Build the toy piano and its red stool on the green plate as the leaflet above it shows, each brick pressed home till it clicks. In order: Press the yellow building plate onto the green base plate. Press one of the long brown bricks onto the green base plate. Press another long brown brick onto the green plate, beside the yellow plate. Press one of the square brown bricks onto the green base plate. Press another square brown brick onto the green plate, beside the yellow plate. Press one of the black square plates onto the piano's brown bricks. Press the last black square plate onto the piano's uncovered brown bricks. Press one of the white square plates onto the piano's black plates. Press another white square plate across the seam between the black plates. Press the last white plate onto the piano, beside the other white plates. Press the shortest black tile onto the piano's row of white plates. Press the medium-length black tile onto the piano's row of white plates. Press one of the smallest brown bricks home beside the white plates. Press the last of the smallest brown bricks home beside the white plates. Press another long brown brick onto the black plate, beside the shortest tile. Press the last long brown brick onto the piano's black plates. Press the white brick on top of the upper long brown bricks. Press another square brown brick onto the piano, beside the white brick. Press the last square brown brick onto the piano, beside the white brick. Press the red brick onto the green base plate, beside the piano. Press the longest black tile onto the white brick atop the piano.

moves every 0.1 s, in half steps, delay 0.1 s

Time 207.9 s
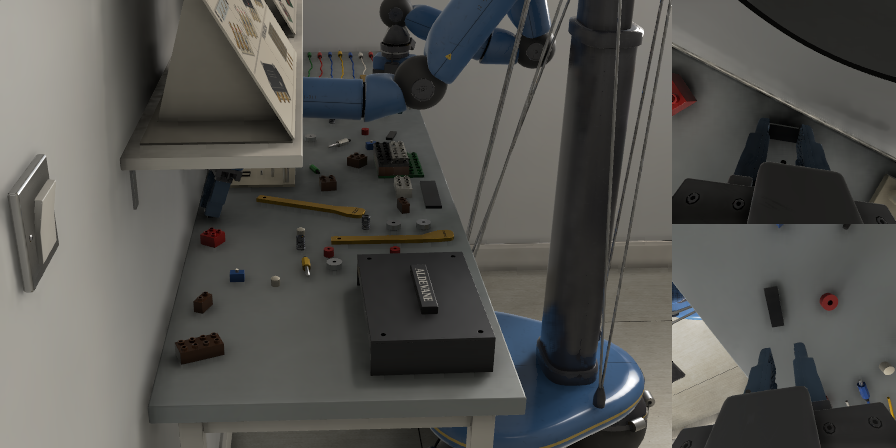C525 R535669771500600500403500526023e613629764 L442679651468594489468500595031e540620658

L547502499
L531504500
L514504500
L504504499
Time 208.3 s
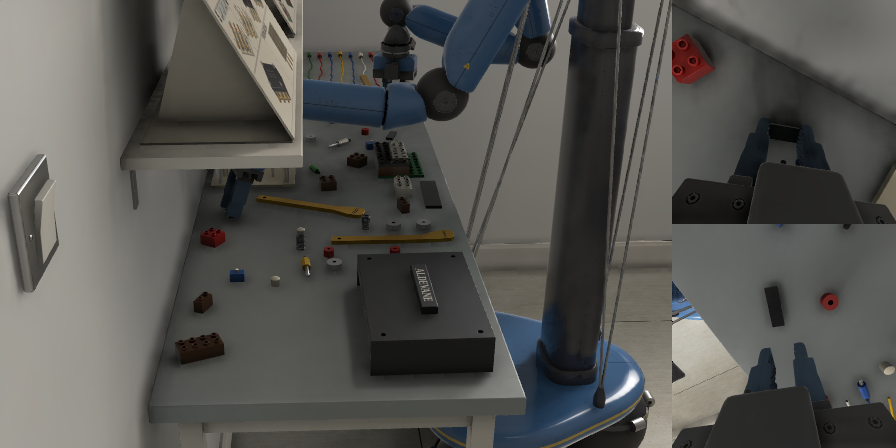C525 R535669771500600500403500526023e613629764 L451679651467594489468500595031e550625658

hold
L500500500
hold
L501498501500500500510
L500500500500500500507
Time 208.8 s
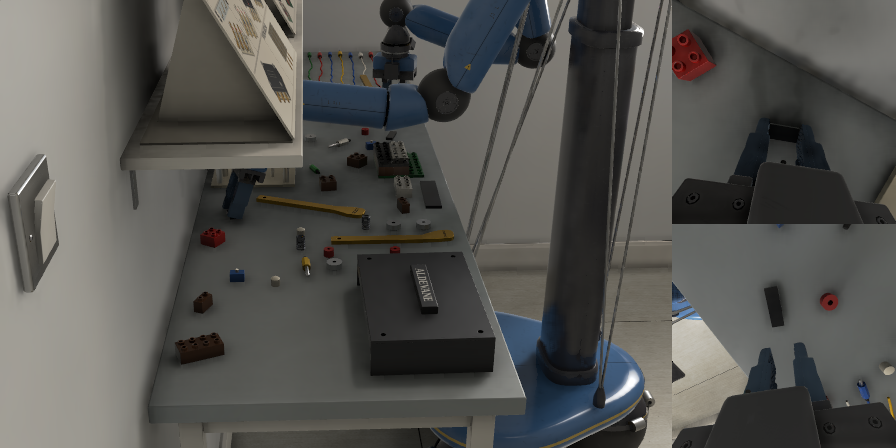C525 R535669771500600500403500526023e613629764 L451680650468594489468500595031e550625658

L500500500
hold
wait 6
L500498500
L500486500499506504500
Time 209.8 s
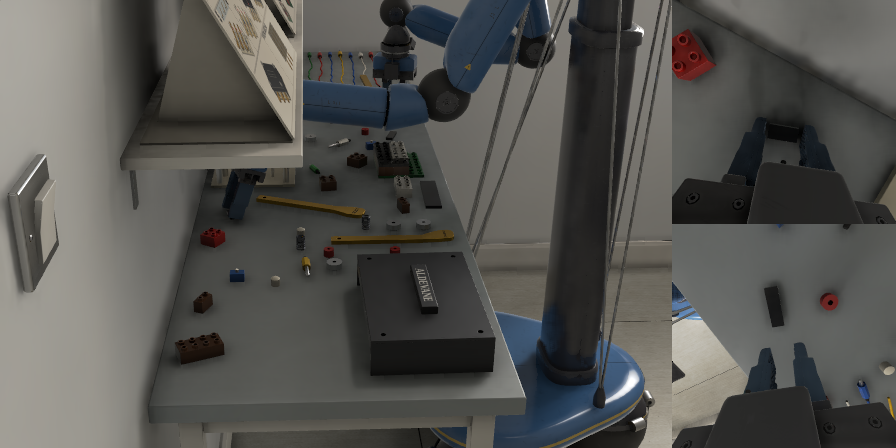C525 R535669771500600500403500526023e613629764 L451680651468594489468500595038e550625658

L500472500496514507500
L501462499490532513500
L500456497484552515484
L500462494477562514500
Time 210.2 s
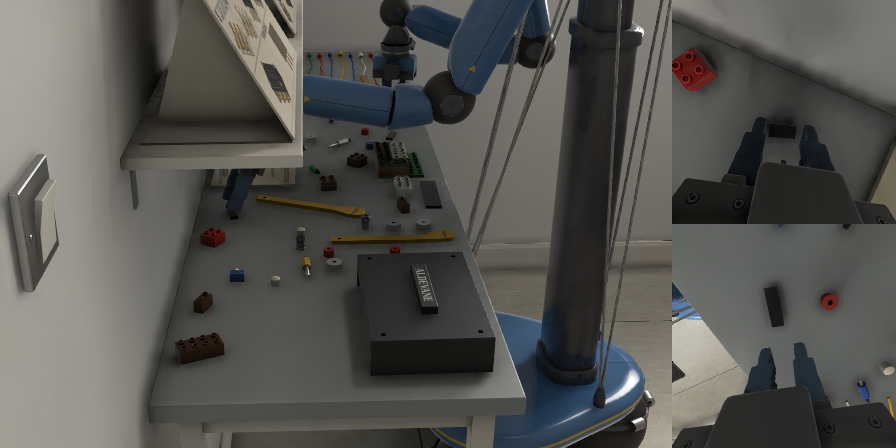C525 R535669771500600500403500526023e613629764 L451674650461592490480502598038e554627658

L500474492473566513500
L503488492472568505500
L503496492469570500500
L503506494469570494500
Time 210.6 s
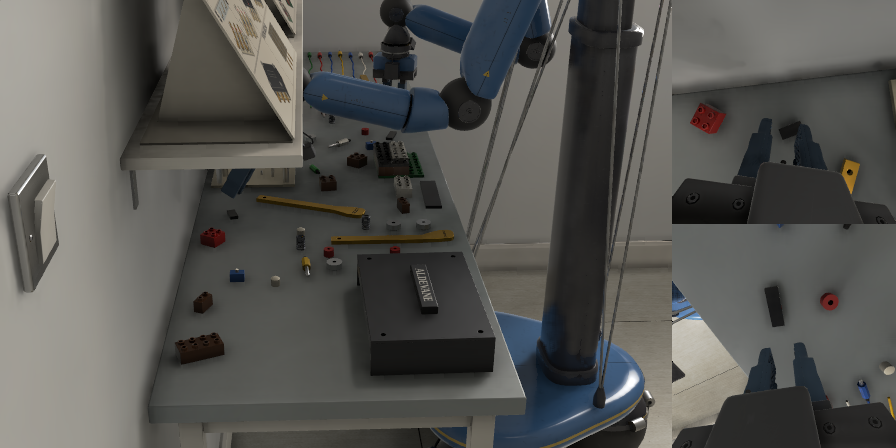C525 R535669771500600500403500526023e613629764 L452668649450587496529521593022e560629657

L503514500470568484500
L501520504475564472500
L500524508479560462500
L496520510486550452500
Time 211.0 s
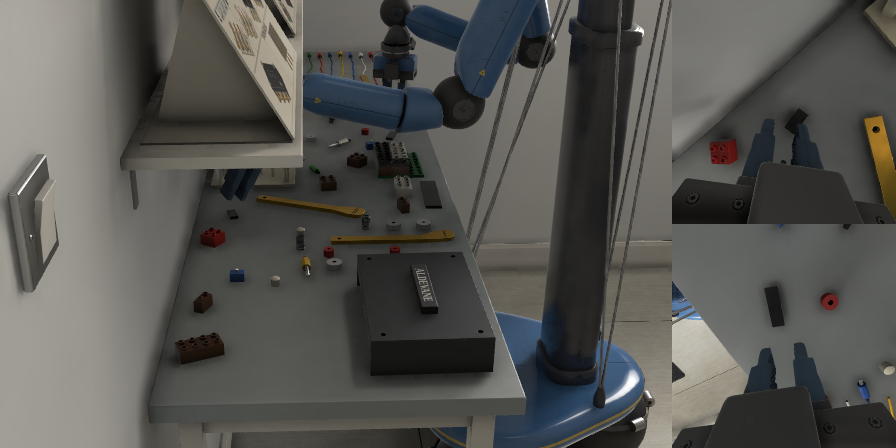C525 R535669771500600500403500526023e613629764 L452671649460592501573532561022e555627656

L494512508490538448500
L497502506495522458500
L501498501497510472500
L501498499499504487500
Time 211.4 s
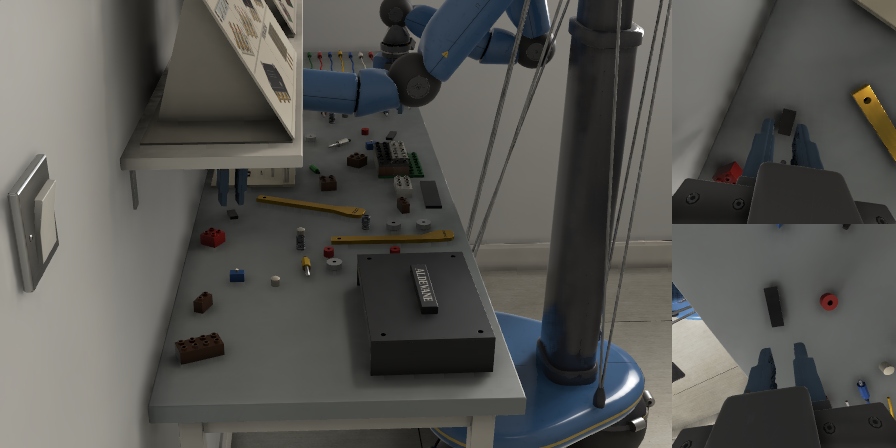C525 R535669771500600500403500526023e613629764 L451675650494600500594505534022e535615655

hold
hold
hold
hold
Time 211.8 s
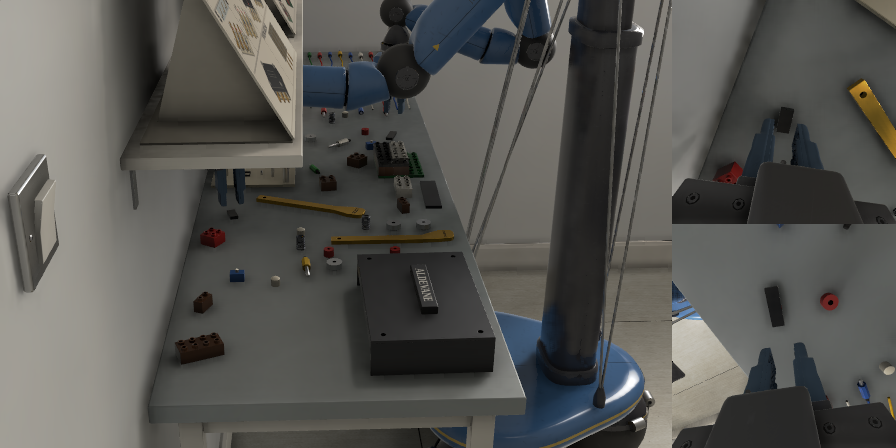C525 R535669771500600500403500526023e613629764 L452674650500600500595500532022e531613655

hold
L501516501
L503530503
L501528501
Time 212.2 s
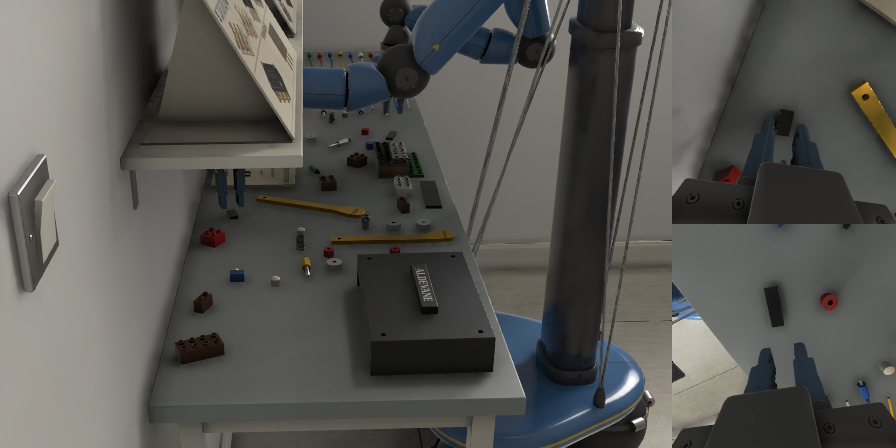C525 R535669771500600500403500526023e613629764 L452677650500600500595500532022e531613655

L500520500
L500510500
hold
L500500500
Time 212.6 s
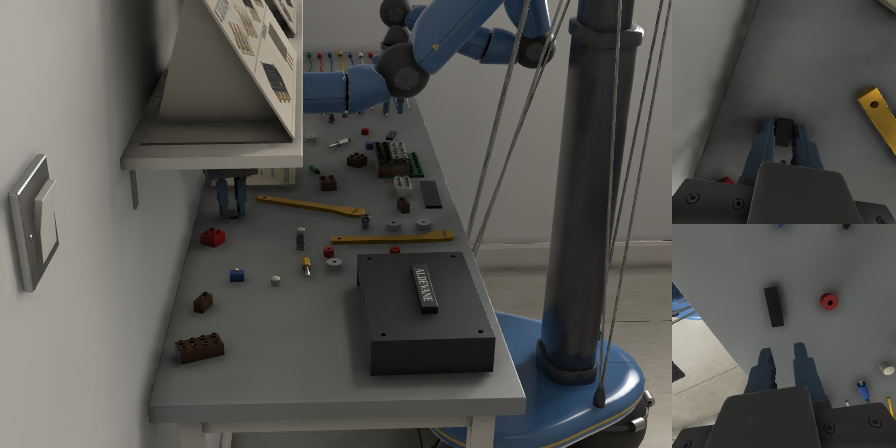C525 R535669771500600500403500526023e613629764 L452681651500600500595500532022e531613655

L500500500501500499478
hold
hold
hold
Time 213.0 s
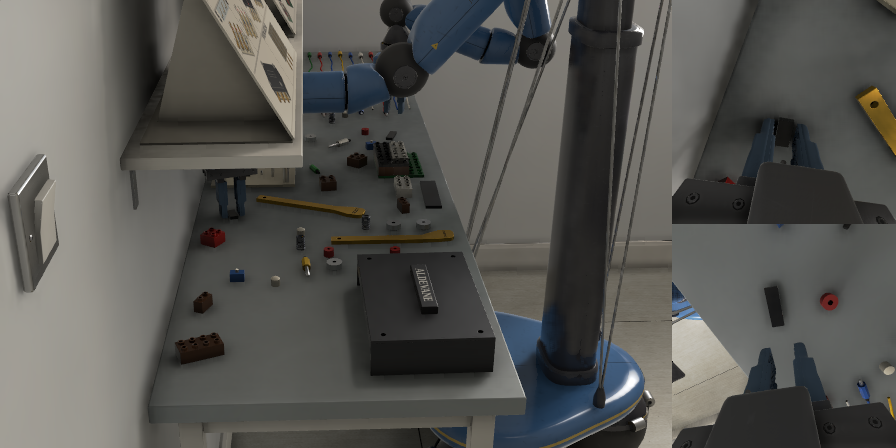C525 R535669771500600500403500526023e613629764 L452681651500600500595500532016e531612655

hold
hold
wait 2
L500492500500502508500
L500484500500504520500
